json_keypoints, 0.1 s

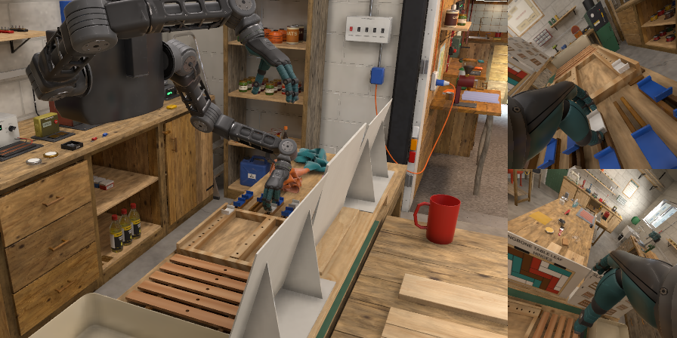R 592 9 590, 0 0 -100, 100 0 0, 96, tips 15 -12 123, 21 106 124, 4 106 125, -13 107 122. L 322 423 55, 1 -10 -100, -21 97 -10, 42, tips 15 -18 124, 24 -75 125, 7 -75 125, -10 -41 59. Base. Camera 1283 -1053 866, -54 76 -35, 81 58 2
{"right": {"points": [592.1, 9.2, 710.3, 534.1, 9.2, 590.3, 650.1, 9.2, 590.3], "thumb": [14.9, -12.0, 123.1], "index": [21.1, 105.6, 124.2], "middle": [3.9, 106.3, 125.3], "ring": [-12.5, 106.7, 121.6]}, "left": {"points": [321.0, 435.2, 174.6, 316.0, 453.5, 52.2, 328.7, 393.3, 58.3], "thumb": [15.0, -18.0, 124.3], "index": [23.9, -74.7, 125.3], "middle": [6.7, -74.9, 125.3], "ring": [-10.1, -40.8, 58.8]}, "base": [0.0, 0.0, 0.000]}

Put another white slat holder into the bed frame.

{"right": {"points": [592.1, 9.3, 710.3, 534.1, 9.3, 590.3, 650.1, 9.3, 590.3]}, "left": {"points": [321.1, 435.3, 198.7, 317.7, 446.5, 77.0, 327.3, 400.6, 81.6], "thumb": [16.2, -38.3, 120.2], "index": [22.7, -63.6, 123.4], "middle": [6.3, -64.6, 122.8], "ring": [-10.1, -41.2, 57.8]}, "base": [0.0, -0.1, 0.000]}
